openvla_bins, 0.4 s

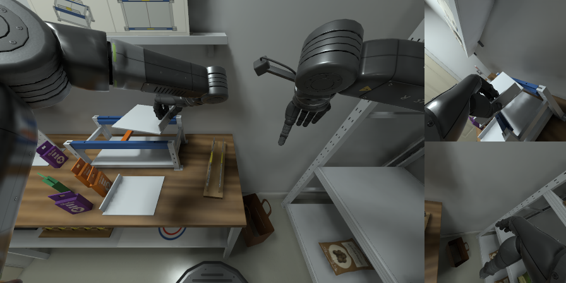R 217 -32 398, 1 73 68, 64 -53 56, 96, tips 15 -12 123, 21 106 124, 4 106 125, -13 107 122, -28 104 102. L -153 -95 496, -39 55 74, 83 56 2, 1, tips 16 -38 125, 22 -55 126, 4 -53 125, -13 -50 121, -28 -50 109. Base. Head 0 37. Camera 521, 0 -73 -68

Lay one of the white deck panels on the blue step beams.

128 128 128 128 128 128 255 128 128 128 128 128 128 128 128 128 128 128 128 128 128 128 119 133 170 127 104 106 0 128 128 128 128 128 128 128 128 128 128 128 128 128 128 128 128 128 128 128 128
